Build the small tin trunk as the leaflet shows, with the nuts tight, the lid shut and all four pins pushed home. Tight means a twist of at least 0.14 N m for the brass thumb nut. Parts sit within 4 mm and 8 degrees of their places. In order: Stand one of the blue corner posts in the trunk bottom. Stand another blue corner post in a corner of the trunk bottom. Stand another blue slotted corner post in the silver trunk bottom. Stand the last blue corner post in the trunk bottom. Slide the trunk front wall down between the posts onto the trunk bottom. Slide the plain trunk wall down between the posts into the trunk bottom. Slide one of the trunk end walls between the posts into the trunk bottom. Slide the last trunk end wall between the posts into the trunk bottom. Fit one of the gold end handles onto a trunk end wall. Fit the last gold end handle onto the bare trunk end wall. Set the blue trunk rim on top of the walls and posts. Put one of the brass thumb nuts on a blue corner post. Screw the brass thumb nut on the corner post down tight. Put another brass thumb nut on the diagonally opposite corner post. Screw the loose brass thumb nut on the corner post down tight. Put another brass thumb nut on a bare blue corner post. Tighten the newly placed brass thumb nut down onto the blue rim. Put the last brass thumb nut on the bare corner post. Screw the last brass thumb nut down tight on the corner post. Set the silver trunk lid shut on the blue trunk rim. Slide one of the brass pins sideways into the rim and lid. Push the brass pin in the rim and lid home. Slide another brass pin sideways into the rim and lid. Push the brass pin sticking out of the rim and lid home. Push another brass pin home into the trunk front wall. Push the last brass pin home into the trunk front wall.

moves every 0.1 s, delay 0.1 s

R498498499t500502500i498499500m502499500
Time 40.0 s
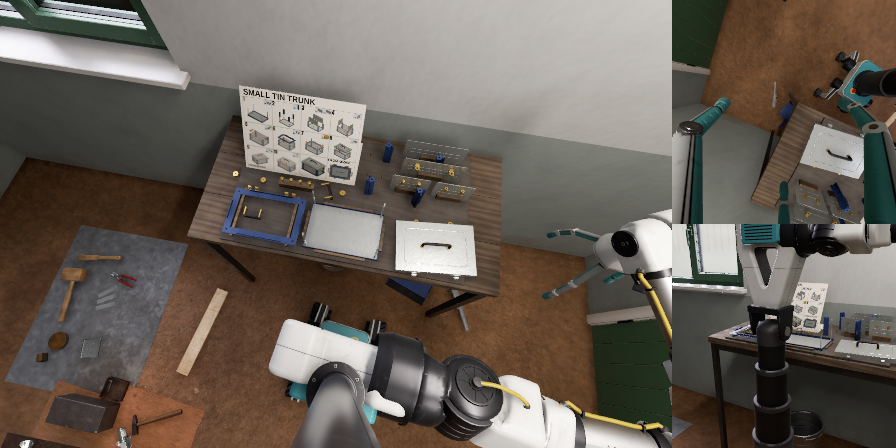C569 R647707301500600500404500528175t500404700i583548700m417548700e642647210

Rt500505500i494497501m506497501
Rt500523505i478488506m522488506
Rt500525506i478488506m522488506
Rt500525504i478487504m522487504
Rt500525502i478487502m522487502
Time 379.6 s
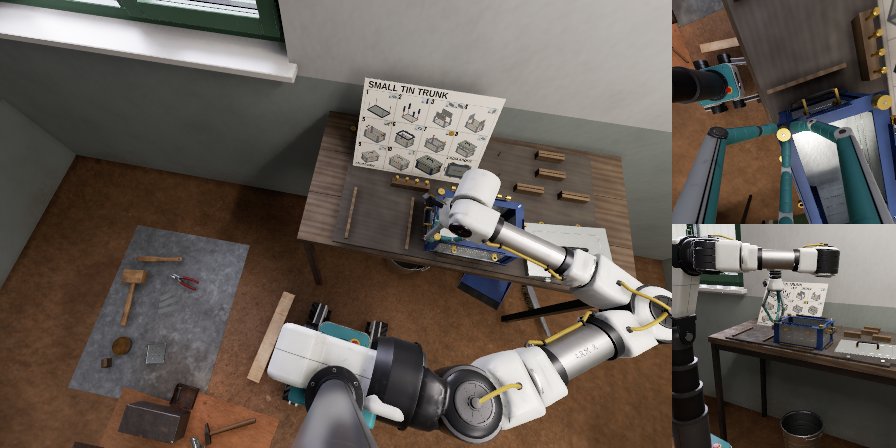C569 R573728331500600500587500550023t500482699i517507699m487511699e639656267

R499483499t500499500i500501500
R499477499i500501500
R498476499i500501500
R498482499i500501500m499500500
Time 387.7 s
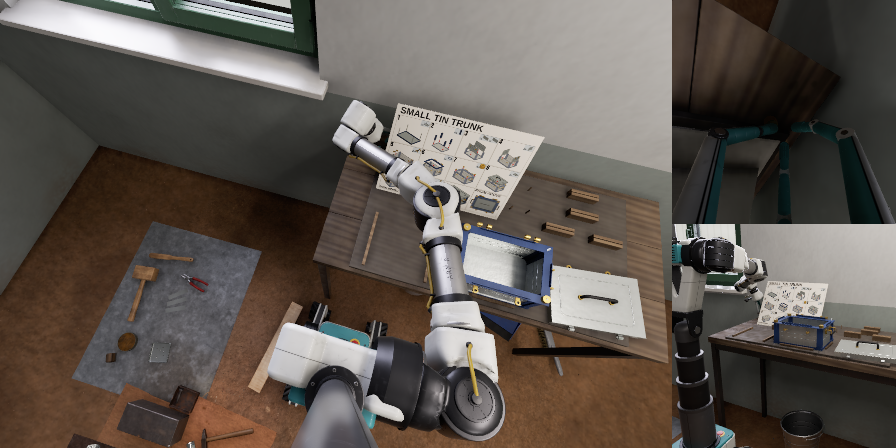C569 R540754430534588533530457585025t500483699i517510700m483510699e556670326

hold
R499499499t500496502
Rt500496501
Rt500495501
R498500497
R495500492
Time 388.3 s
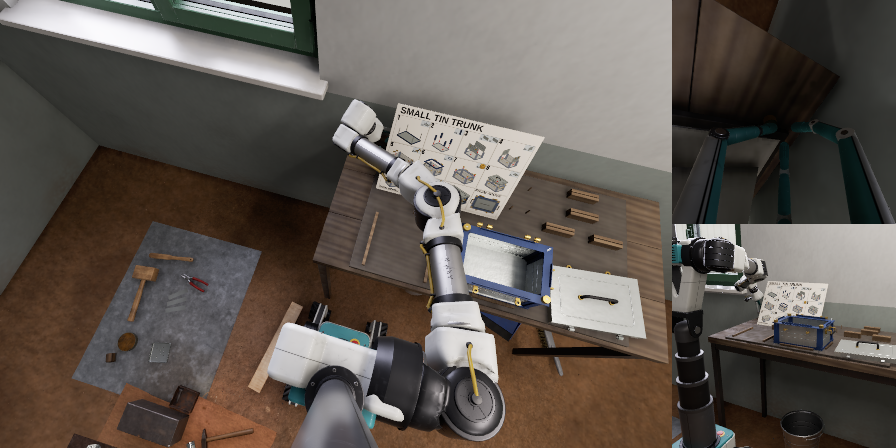C569 R540754430534588533530457585026t500481700i517510700m483510699e556669326

R492500486
R489500481t500495501
R487500478
R486500476
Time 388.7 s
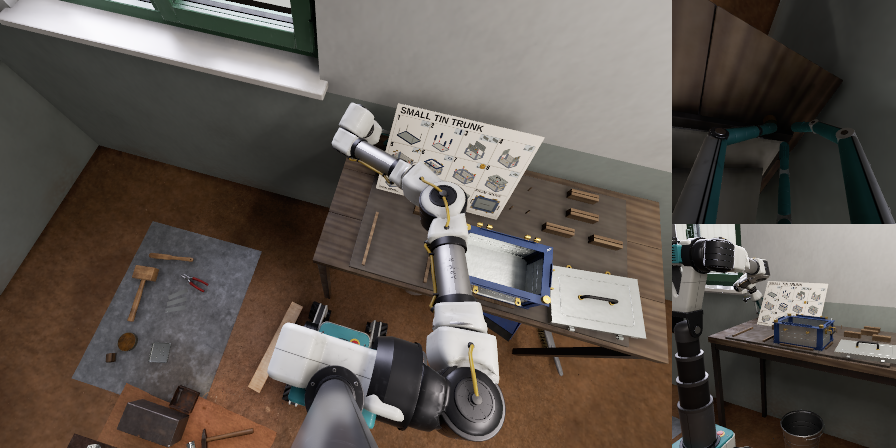C569 R538754427534588533530457585026t500481700i517510700m483510699e560669326

R485501475
R486501476
R485501476
R486500476t500495501
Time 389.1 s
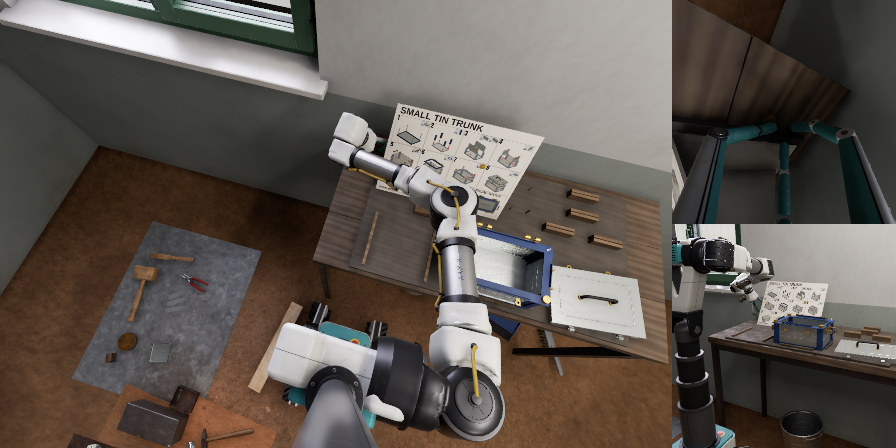C569 R534754419534588533530457585027t500481700i517510700m483510699e565669325

R486501475
R486501475
R486501475
R485501476
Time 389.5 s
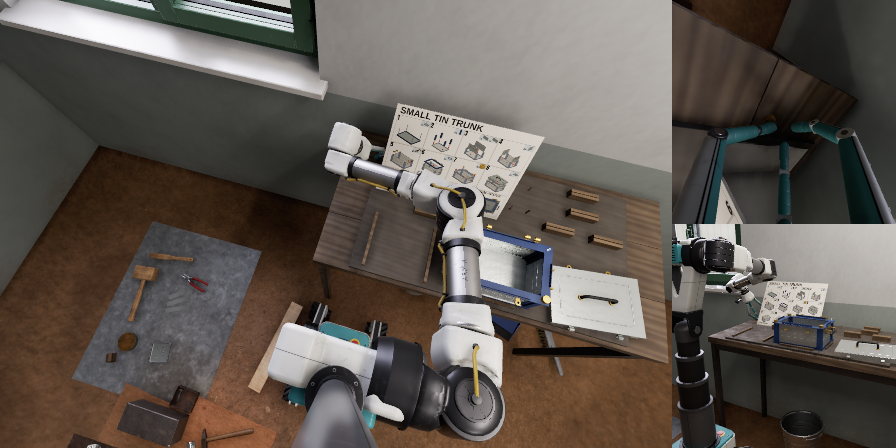C569 R529754411534588533530457585027t500480699i517510700m483510699e569669324

R486501477
R487501479t500495501
R490501484
R493501490
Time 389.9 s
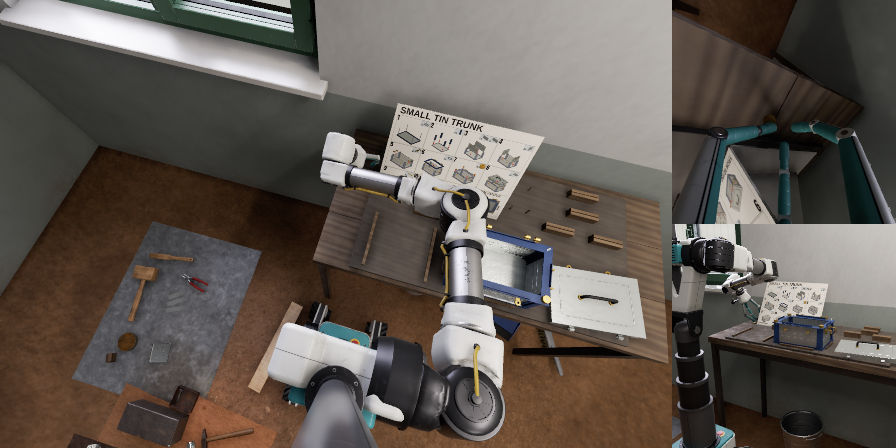C569 R525754404534588533530457585027t500481699i517510700m483510699e571670324

hold
Rt500494501
hold
hold
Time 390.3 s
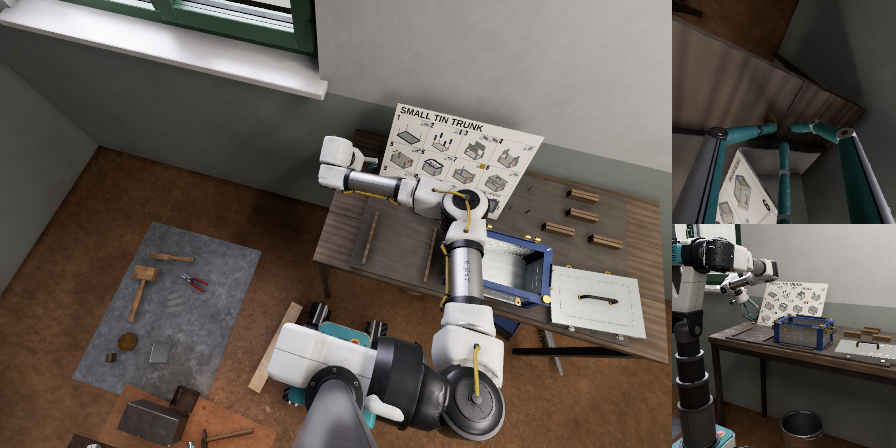C569 R524754401534588533530457585027t500480699i517510700m483510699e571670324

hold
R499490499t500493502i501501500m499500500
R499482499
R499476499497496499500
R499477498494490499500t500503499
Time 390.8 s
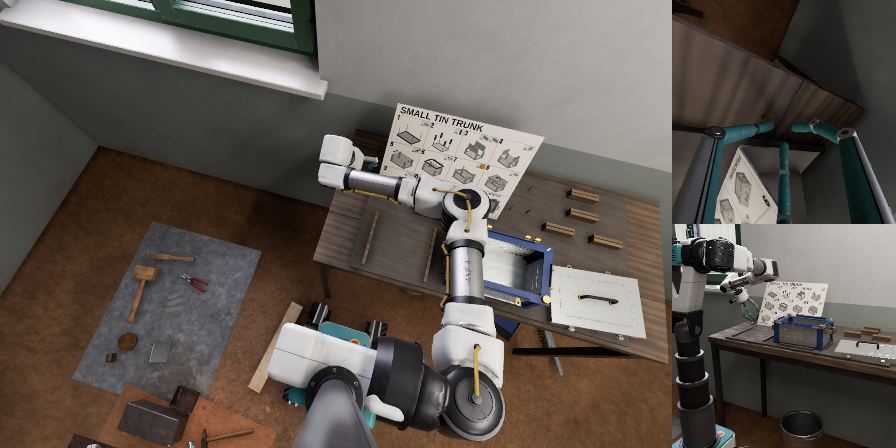C569 R524751401534588533530457585032t500474701i518510700m482510699e571669324

R499482498489483499500t500505499
R500487497486477500500t500505499
R500492497483472500500
R500495497482469501500e506487500
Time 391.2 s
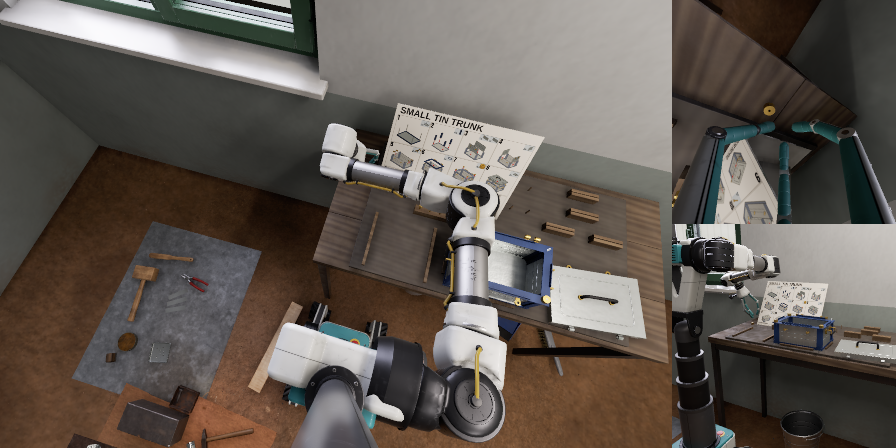C569 R523745400529591528514467593030t500478700i518510700m482511699e574664324

R500497497483467502500e506488500
R500498497484466503500
R500499497485465504500
R500500497486465504500
